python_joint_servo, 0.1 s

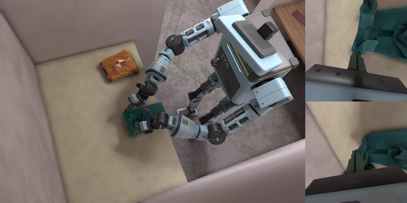R joints 73 4 -75 53 35 -53 -35, 671 -9 133, 62 15 -77, -78 1 -63, 2. L joints 58 14 -46 68 26 -61 -55, 668 131 132, 62 -13 -77, -78 0 -63, 2. Torso joints 511. Base. Camera 862 498 1670, -21 -31 -93, -94 32 11
right.servo_j([1.282, 0.067, -1.302, 0.931, 0.616, -0.932, -0.617])
right.gripper.move(0.002)
left.servo_j([1.014, 0.250, -0.804, 1.183, 0.447, -1.071, -0.968])
left.gripper.move(0.002)
torso.move(0.511)
base.move(0.000, 0.000, 0.000)

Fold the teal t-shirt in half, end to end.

right.servo_j([1.263, 0.152, -1.311, 1.146, 0.531, -1.011, -0.506])
right.gripper.move(0.001)
left.servo_j([0.964, 0.304, -0.802, 1.357, 0.397, -1.126, -0.904])
left.gripper.move(0.001)
